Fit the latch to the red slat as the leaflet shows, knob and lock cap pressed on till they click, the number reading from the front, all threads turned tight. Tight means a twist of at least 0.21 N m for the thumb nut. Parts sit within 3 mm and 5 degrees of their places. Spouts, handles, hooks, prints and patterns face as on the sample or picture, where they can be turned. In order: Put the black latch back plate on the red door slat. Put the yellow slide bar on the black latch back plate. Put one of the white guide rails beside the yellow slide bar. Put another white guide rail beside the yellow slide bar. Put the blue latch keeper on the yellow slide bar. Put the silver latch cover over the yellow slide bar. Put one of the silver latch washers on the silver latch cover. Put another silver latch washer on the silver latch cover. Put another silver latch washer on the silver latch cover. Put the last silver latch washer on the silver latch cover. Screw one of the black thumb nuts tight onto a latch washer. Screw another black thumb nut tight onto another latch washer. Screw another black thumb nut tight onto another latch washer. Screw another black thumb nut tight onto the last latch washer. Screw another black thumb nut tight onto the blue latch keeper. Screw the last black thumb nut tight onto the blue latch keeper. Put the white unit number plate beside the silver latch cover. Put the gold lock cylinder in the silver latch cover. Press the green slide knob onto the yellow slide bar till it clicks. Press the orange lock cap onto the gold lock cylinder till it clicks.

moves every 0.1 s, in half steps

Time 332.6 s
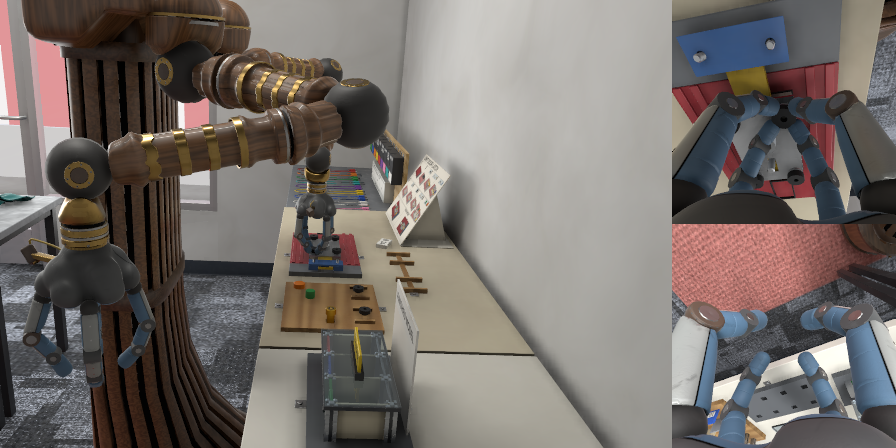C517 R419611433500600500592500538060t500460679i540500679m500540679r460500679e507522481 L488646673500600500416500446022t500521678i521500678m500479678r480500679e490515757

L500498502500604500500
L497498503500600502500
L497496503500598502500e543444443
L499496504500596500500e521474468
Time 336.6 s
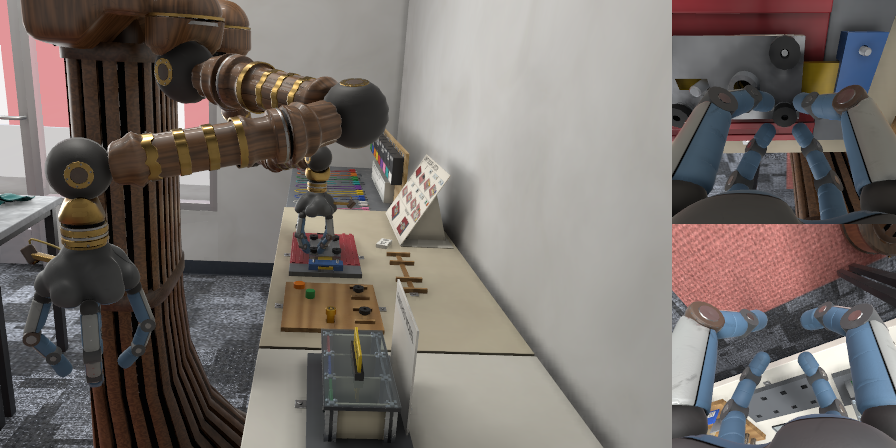C517 R419611433500600500592500538060t500460679i540500679m500540679r460500679e507522481 L488646673499600499581500441038t500529679i529500679m500471679r471500679e423591754

L498500500502394499500e443572424
L498500501502396499500e447568418
L498500501502396500500
L498500501502396500500
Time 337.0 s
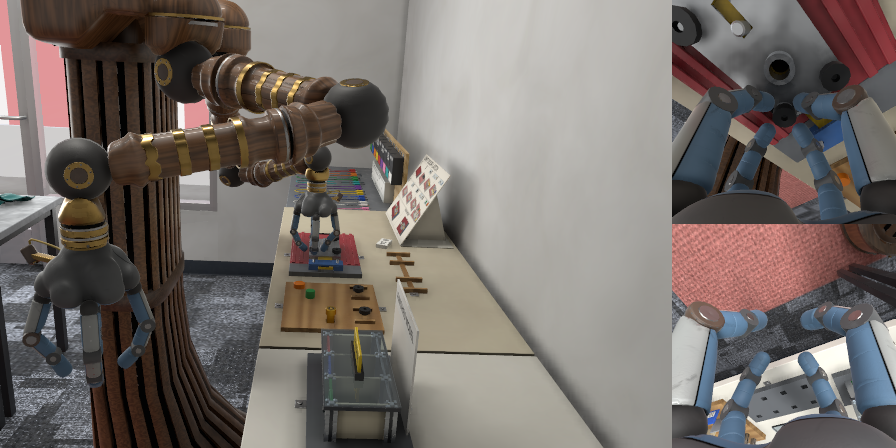C517 R419611433500600500592500538060t500460679i540500679m500540679r460500679e508522481 L488646673500600499598500518038t500529679i529500679m500471679r471500679e410605737

L500500500502404500500e480530448
L500500500500412500500e494512476
L498500501500416500500e501504494
L497500503502416500500e503502497
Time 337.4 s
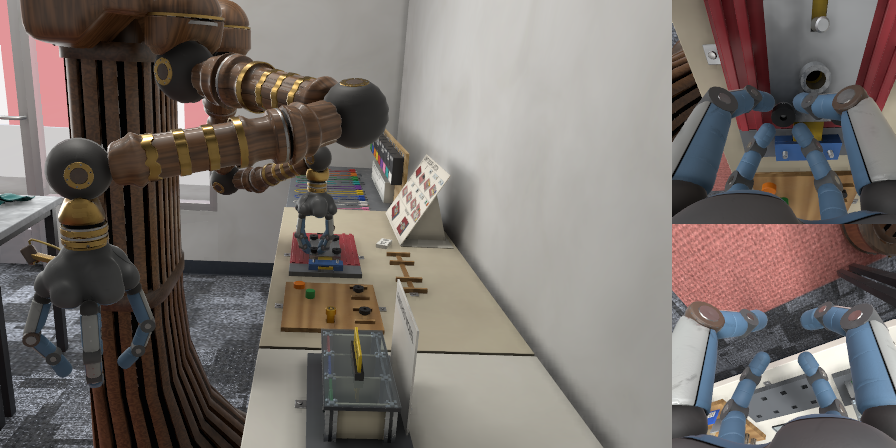C517 R419611433500600500592500538060t500460679i540500679m500540679r460500679e508522481 L488646673500600499563500577038t500529679i529500679m500471679r471500679e407609730

L498500501502422500500e507498504
L498500501500452500500e508496508
hold
hold
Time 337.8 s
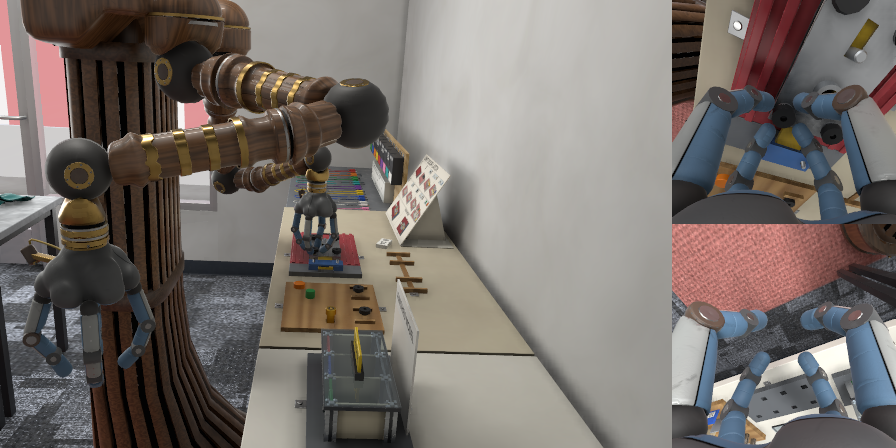C517 R419611433500600500592500538060t500460679i540500679m500540679r460500679e508522481 L488646673500600500530500595038t500529679i529500679m500471679r471500679e408609731

L498498501500500500500
hold
Lt500498500i497500500m500503500r504500499
L500504502498502500500t500495500i495500500m500505500r506500499e505494512
L500506502498504500500i495500500m500505500r506500500e511486523
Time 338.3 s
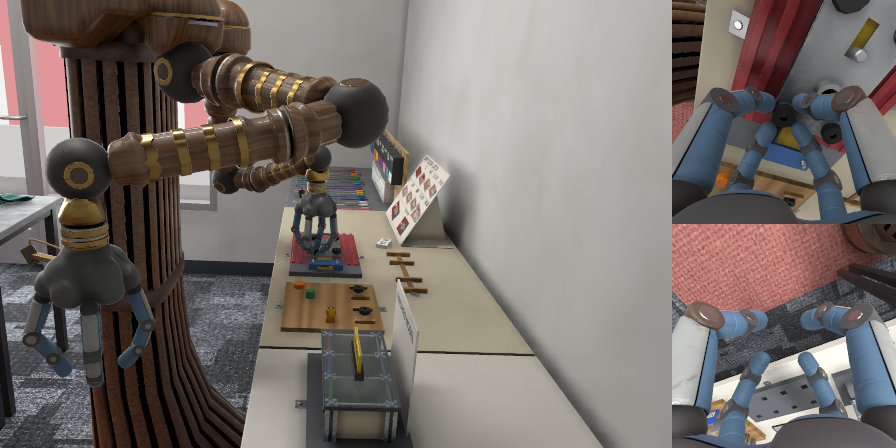C517 R419611433500600500592500538060t500460679i540500679m500540679r460500679e508522481 L488646673500600500531500595034t500526679i527500679m500473679r474500679e408608732

L498504501500508500500t500495500i495500500m500506500r505500500e514484524
L498500501500510500500t500495500i495500500m500506500r505500500e517480529
L498500501500520500500t500498500i499500499m500501499r500500499e534464554
L498500501500534500500t500495497i491500495m500509495r509500495e552442579
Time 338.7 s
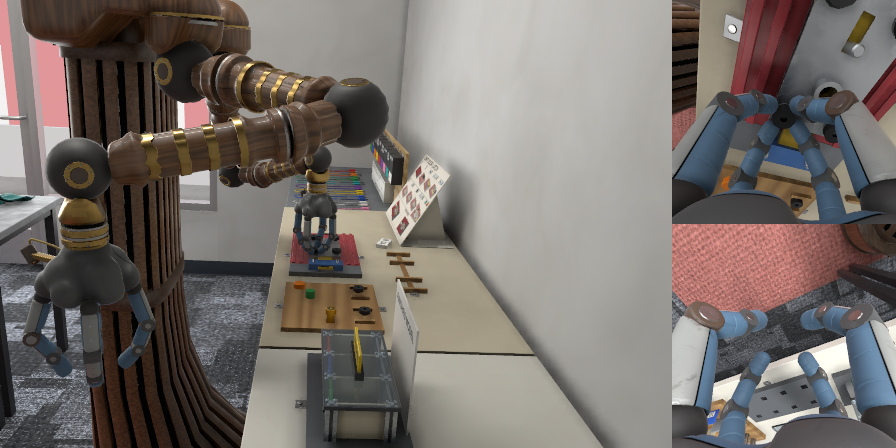C517 R419611433500600500592500538060t500460679i540500679m500540679r460500679e508522481 L488647673500600500539500592026t500523680i523500680m499477680r477500680e413603740

L498500501498550500500t500489493i483500490m501518490r518499490e562430582
L497500503498558500500t500484490i477501486m501524486r525499486
L497498503498562500500t500485492m502523487r523498487
L498498501498574500500i479503488e550444546
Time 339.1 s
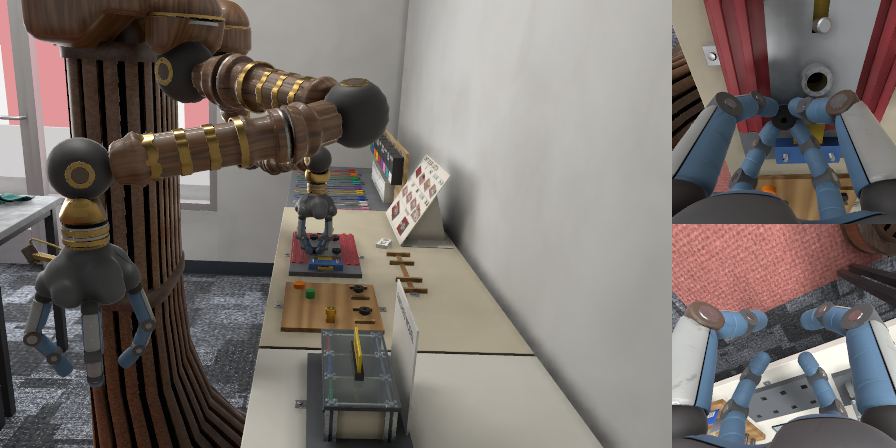C517 R419611433500600500592500538060t500460679i540500679m500540679r460500679e508522481 L488647673500600500573500568023t500521678i521498677m498478678r479501678e425589755

L498498501500592500500t500487493m503522487
L498498501500604500500r523497487e572418549
L498498501498606500500t500486492
L497498503498600501500e560428532
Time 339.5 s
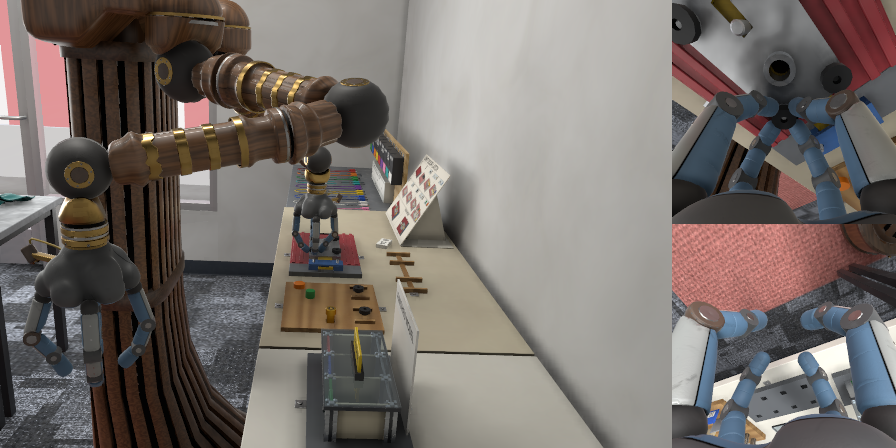C517 R419611433500600500592500538060t500460679i540500679m500540679r460500679e507522481 L488647673500600500600500499023t500521678i521499678m498479678r479501678e440572765

L497498503500590502500e549446519
L498496501500584500500
L497498503498592500500i479503489m504521488r523496487
L497498503498602500500e572416510
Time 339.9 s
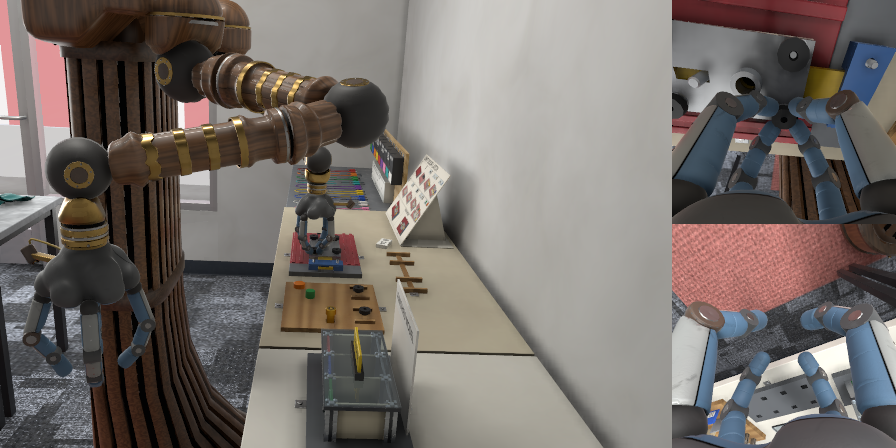C517 R419611433500600500592500538060t500460679i540500679m500540679r460500679e507522481 L488647673500600500582500442023t500521678i521499678m499479678r479501678e454557769

L498498501500604500500
L499496504500606502500
L499498504500606502500e576412486
L499498504498606500500
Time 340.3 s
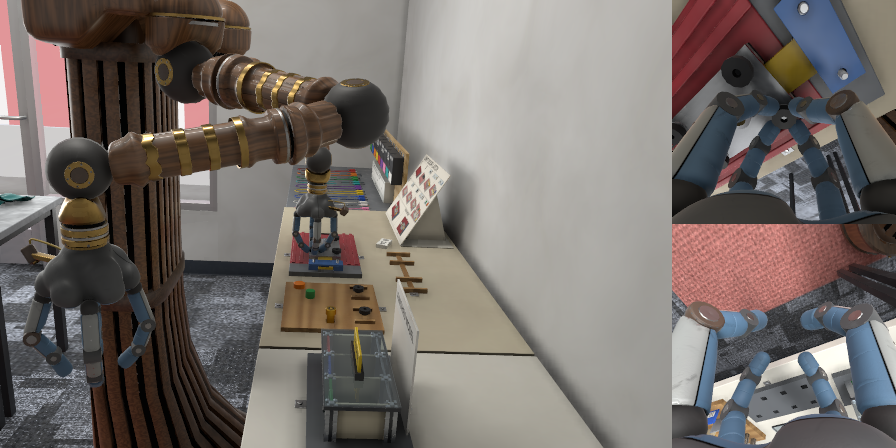C517 R419611433500600500592500538060t500460679i540500679m500540679r460500679e507522481 L488647673500600501505501400023t500521678i521500678m499479678r479501678e471538768

L497498503498606500500
L497498503500606500500i479504488r522495487
L500498502500606502500
L500498502500606502500
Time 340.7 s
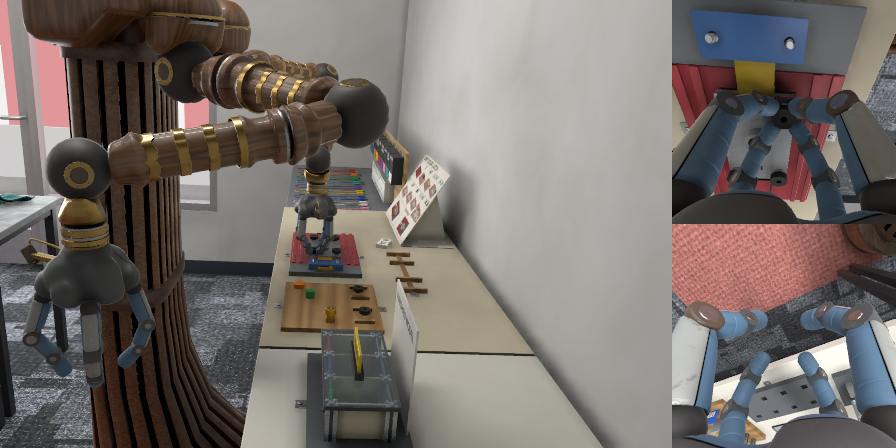C517 R419611433500600500592500538060t500460679i540500679m500540679r460500679e507522481 L488647673500600500431500428022t500521678i521499678m499479678r479501678e487519760

L497496503500606500500
L497496503500606500500
L497498503500602500500i479508488m508521488r521492487
L499496504500596500500i480511488m510520488r521490487e541450444
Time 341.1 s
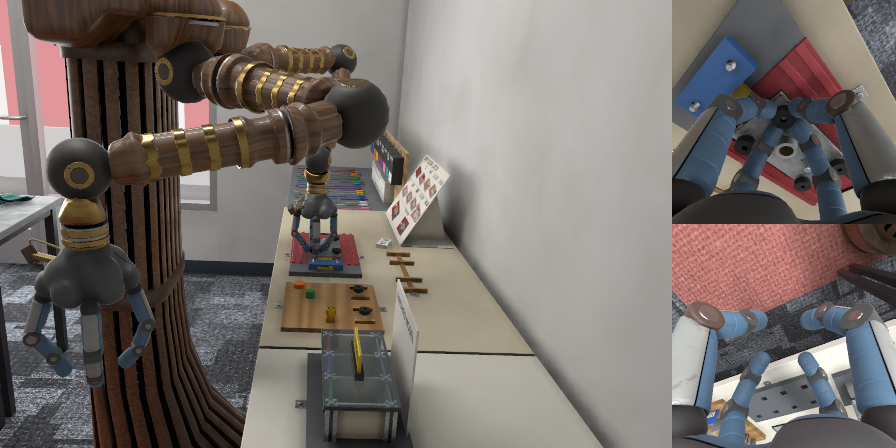C517 R419611433500600500592500538060t500460679i540500679m500540679r460500679e507522481 L488647673500600500400500499021t500521678i520495678m495480678r480504678e501504746

L500496502500594500500e520476470
L499496504500594500500t499486492i480514488m513520488r521487488e505494489
L499496504500578500500e501498494
L500498502500542500500t499486492i480517488m515520488r520484488
